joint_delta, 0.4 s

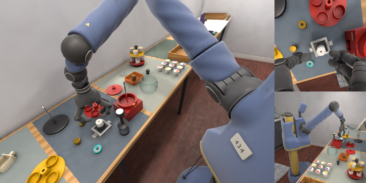R joints -30 136 31 122 -61 28 -46, 632 -359 103, 0 0 -100, -94 -34 0, 47, tips 0 -36 159, 15 34 160, -15 34 160. Torso joints 466. Base. Camera 465 77 579, -9 -77 -63, -98 18 -8

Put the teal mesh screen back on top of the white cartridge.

R440527614494466510582501t500500500i500501500m500501500 B500500500
